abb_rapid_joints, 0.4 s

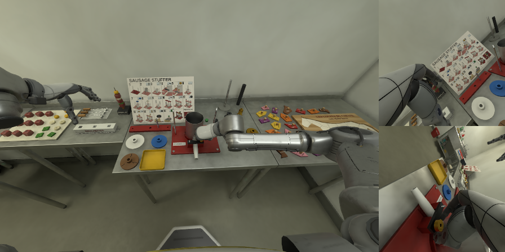R joints 50 57 -75 124 39 -39 -8, 569 -94 76, 46 0 -89, 1 100 0, 17, tips 15 28 134, 16 74 136, 7 48 77, -11 43 71. L joints 41 105 -43 135 64 -39 50, 555 379 315, 17 -5 -98, -95 25 -17, 104, tips 9 10 133, 25 -112 135, 6 -113 135, -11 -113 131. Torso joints 796. Base. Head -3 46. Camera 135 -3 636, 69 -4 -72, -5 -100 0
T_ROB_R: MoveAbsJ [50.3,56.9,-74.8,124.4,38.8,-39.3,-7.7], vmax, fine, tool0;
T_ROB_R: g_MoveTo 16.5;
T_ROB_R: Set_thumb [14.8,27.8,134.4];
T_ROB_R: Set_index [16.3,73.5,135.7];
T_ROB_R: Set_middle [7.2,47.7,76.6];
T_ROB_R: Set_ring [-10.7,43.3,71.1];
T_ROB_L: MoveAbsJ [40.6,105.2,-43.2,135.1,63.9,-39.3,50.1], vmax, fine, tool0;
T_ROB_L: g_MoveTo 103.7;
T_ROB_L: Set_thumb [8.8,9.9,133.1];
T_ROB_L: Set_index [24.9,-112.4,134.9];
T_ROB_L: Set_middle [6.5,-112.6,135.3];
T_ROB_L: Set_ring [-11.3,-113.2,131.3];
Set_torso [796.4];
Set_base [0.0,0.0,0.0];
Set_head [-3.1,46.0];

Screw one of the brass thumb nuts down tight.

T_ROB_R: MoveAbsJ [51.8,54.4,-74.9,121.9,39.5,-39.7,-7.9], vmax, fine, tool0;
T_ROB_R: g_MoveTo 16.3;
T_ROB_R: Set_thumb [14.8,27.6,134.6];
T_ROB_R: Set_index [16.1,73.4,135.7];
T_ROB_R: Set_middle [6.8,47.5,79.8];
T_ROB_R: Set_ring [-10.8,43.2,70.7];
T_ROB_L: MoveAbsJ [40.6,105.3,-43.2,135.2,63.8,-39.3,50.3], vmax, fine, tool0;
Set_base [0.1,0.1,0.0];
